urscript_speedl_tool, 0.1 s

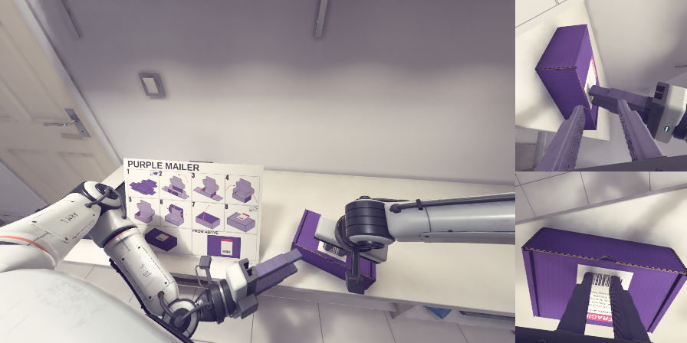R 216 471 251, 17 93 33, -89 0 45, 24. L 88 443 202, 88 13 46, 8 -99 13, 46. Base. Head 26 38. Camera 556, 0 62 79, 100 0 0

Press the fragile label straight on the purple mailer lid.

speedl(in_tool([-0.132, -0.030, -0.180, 0.00, 0.00, 0.00]), a=5) # right
rq_move(128) # right
speedl(in_tool([0.000, 0.000, 0.000, 0.00, 0.00, 0.00]), a=5) # left
rq_move(163) # left
set_base([0.000, 0.000, 0.00])
set_head([0.00, 0.00])
